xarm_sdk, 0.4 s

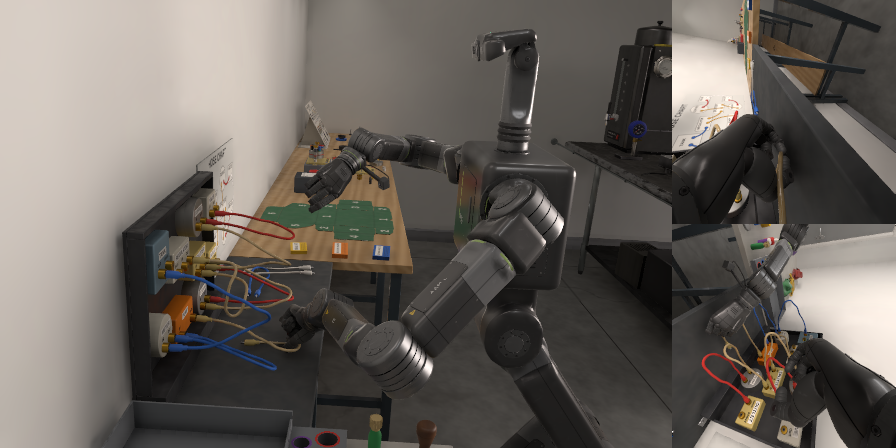R 416 -170 1115, 73 0 -69, 0 100 1, 13, tips 17 27 106, 17 67 107, 6 44 74, -10 40 66, -21 39 59. L 452 -27 822, 67 -4 -75, 7 100 0, 0, tips 18 -37 105, 19 -54 107, 6 -45 64, -10 -41 58, -22 -41 52. Base. Camera 307 1227 1513, 3 -96 -29, -100 -4 4
right.set_servo_cartesian([415.9, -170.0, 1114.8, 179.5, 46.5, 179.5])
right.set_gripper_position(116)
right.move_thumb(17.3, 27.2, 106.1)
right.move_index(17.3, 66.8, 107.4)
right.move_middle(6.3, 43.7, 74.2)
right.move_ring(-9.9, 40.3, 65.9)
right.move_little(-21.3, 39.1, 59.3)
left.set_servo_cartesian([451.9, -27.0, 821.8, 179.9, 41.8, 176.1])
left.set_gripper_position(0)
left.move_thumb(17.7, -36.8, 105.3)
left.move_index(19.0, -53.6, 107.5)
left.move_middle(6.4, -44.8, 64.5)
left.move_ring(-10.0, -41.3, 58.2)
left.move_little(-21.9, -41.3, 52.2)
base.move(0.0, 0.0, 0.0)

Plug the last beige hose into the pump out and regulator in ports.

right.set_servo_cartesian([416.0, -170.2, 1114.8, 179.5, 46.5, 179.6])
right.set_gripper_position(115)
right.move_thumb(17.4, 27.4, 106.0)
right.move_index(16.7, 67.2, 107.6)
right.move_middle(6.3, 43.8, 74.4)
right.move_ring(-10.0, 40.6, 66.3)
right.move_little(-21.0, 39.1, 59.3)
left.set_servo_cartesian([452.2, -27.1, 821.7, 179.9, 41.9, 176.1])
left.set_gripper_position(126)
left.move_thumb(17.4, -26.4, 106.6)
left.move_index(16.8, -67.6, 108.2)
left.move_middle(6.4, -43.7, 74.0)
left.move_ring(-10.0, -40.7, 62.7)
left.move_little(-21.5, -39.8, 58.4)
